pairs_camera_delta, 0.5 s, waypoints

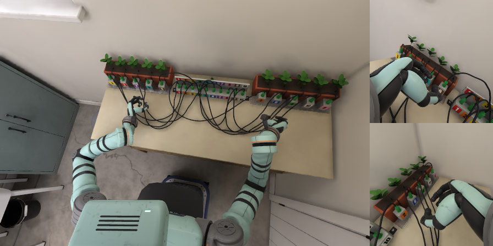R 357 -26 757, -1 -52 85, 100 4 4, 10, tips 14 23 90, 14 55 91, 5 37 62. L -183 -103 853, 72 -50 48, 67 66 -32, 10, tips 14 -23 90, 15 -56 92, 5 -36 62. Base. Camera 940, -10 -27 -96

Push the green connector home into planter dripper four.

R: position x=-3 y=+10 z=-10 rotation rx=+0.8 ry=+0.2 rz=-0.1 grip=-1 thumb thumb_x=+0 thumb_y=+0 thumb_z=+0 index index_x=+0 index_y=+0 index_z=+0 middle middle_x=+0 middle_y=+0 middle_z=+0 | L: position x=-3 y=+9 z=-9 rotation rx=+0.7 ry=+0.1 rz=-0.1 grip=+1 thumb thumb_x=+0 thumb_y=+0 thumb_z=+0 index index_x=-1 index_y=+0 index_z=+0 middle middle_x=-1 middle_y=+0 middle_z=+0 | base forward=-97 left=+0 turn_left=+0.1
